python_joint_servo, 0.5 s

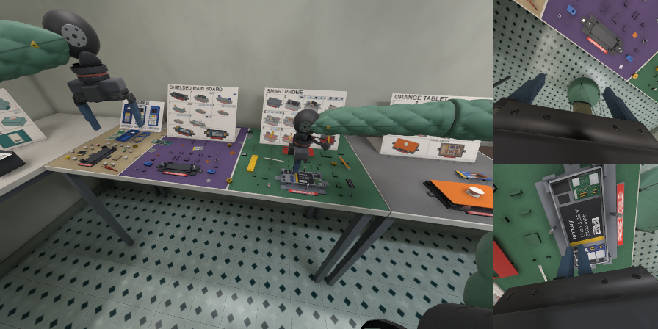R joints 111 63 -115 123 -86 79 -12, 639 -313 45, 0 0 -100, -94 34 0, 9. L joints 111 57 -89 114 -73 102 -122, 670 284 279, 0 0 -100, 0 -100 0, 110. Torso joints 537. Base. Camera 146 -15 487, 78 -14 -62, -17 -98 0
right.servo_j([1.932, 1.091, -2.012, 2.143, -1.503, 1.385, -0.210])
right.gripper.move(0.009)
left.servo_j([1.931, 1.002, -1.561, 1.982, -1.269, 1.776, -2.129])
left.gripper.move(0.110)
torso.move(0.537)
base.move(0.000, 0.000, 0.000)

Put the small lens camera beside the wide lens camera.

right.servo_j([1.920, 1.090, -2.015, 2.144, -1.515, 1.376, -0.207])
right.gripper.move(0.006)
